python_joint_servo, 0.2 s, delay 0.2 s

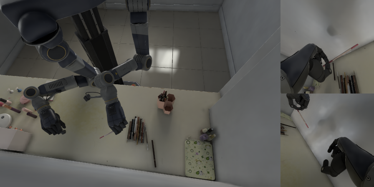R joints 90 -10 9 111 76 -102 -82, 250 -411 134, 58 0 -82, 82 0 58, 14, tips 17 26 106, 17 68 108, 7 43 74, -10 40 66, -22 39 59. L joints -39 30 -30 90 -30 -77 35, 432 -185 179, 42 3 -91, -81 48 -35, 0, tips 18 -38 107, 19 -52 108, 7 -45 63, -11 -43 56, -22 -42 51. Torso joints 594. Camera 631 -180 841, -39 24 -89, 61 79 -5
right.servo_j([1.576, -0.177, 0.166, 1.935, 1.322, -1.783, -1.438])
right.gripper.move(0.014)
right.move_thumb(0.017, 0.026, 0.106)
right.move_index(0.017, 0.068, 0.108)
right.move_middle(0.007, 0.043, 0.074)
right.move_ring(-0.010, 0.040, 0.066)
right.move_little(-0.022, 0.039, 0.059)
left.servo_j([-0.689, 0.522, -0.532, 1.569, -0.529, -1.348, 0.613])
left.gripper.move(0.000)
left.move_thumb(0.018, -0.038, 0.107)
left.move_index(0.019, -0.052, 0.108)
left.move_middle(0.007, -0.045, 0.063)
left.move_ring(-0.011, -0.043, 0.056)
left.move_little(-0.022, -0.042, 0.051)
torso.move(0.594)

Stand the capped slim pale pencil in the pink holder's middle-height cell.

right.servo_j([1.574, -0.177, 0.164, 1.937, 1.321, -1.780, -1.435])
right.gripper.move(0.015)
right.move_little(-0.021, 0.039, 0.059)
left.servo_j([-0.389, 0.396, -0.565, 1.752, -0.346, -1.026, 0.061])
left.move_thumb(0.022, -0.050, 0.100)
left.move_index(0.022, -0.040, 0.099)
left.move_ring(-0.011, -0.044, 0.056)
